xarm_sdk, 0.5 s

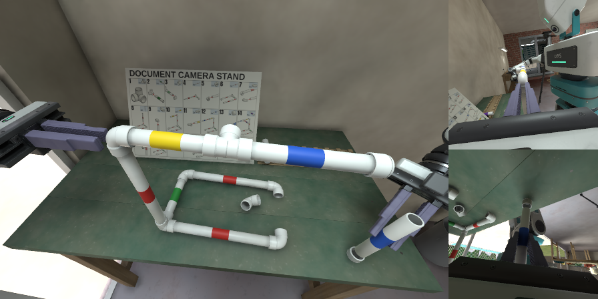R 233 -381 133, -39 66 -64, -86 -51 0, 26. L 410 156 342, -32 -95 0, -95 32 0, 12. Base. Head -10 44. Camera 151 -14 536, 71 -12 -69, -17 -98 0
right.set_servo_cartesian([233.3, -381.4, 133.2, 179.8, 50.3, -59.5])
right.set_gripper_position(171)
left.set_servo_cartesian([410.3, 155.9, 342.1, -115.5, -89.9, -173.4])
left.set_gripper_position(79)
base.move(0.0, 0.0, 0.0)
head.move(-10.0, 43.9)

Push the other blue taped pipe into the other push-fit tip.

right.set_servo_cartesian([234.2, -381.3, 114.3, 178.8, 49.5, -60.8])
right.set_gripper_position(0)
base.move(0.1, 0.0, 0.0)
